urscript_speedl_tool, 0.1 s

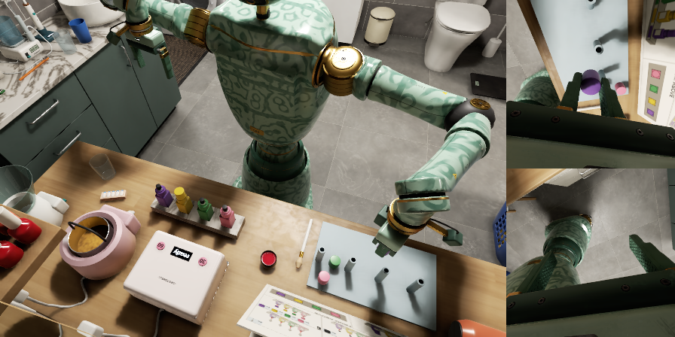R -325 521 809, 0 100 0, -84 0 54, 110. L 274 650 274, 1 100 -1, -70 0 -71, 27. Base. Camera 805, -3 79 61, 100 4 0

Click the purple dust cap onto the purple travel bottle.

speedl(in_tool([0.000, 0.000, 0.000, 0.00, 0.00, 0.00]), a=5) # right
rq_move(0) # right
speedl(in_tool([-0.259, 0.118, -0.005, 0.00, 0.00, 0.00]), a=5) # left
rq_move(255) # left
set_base([0.000, 0.000, 0.00])
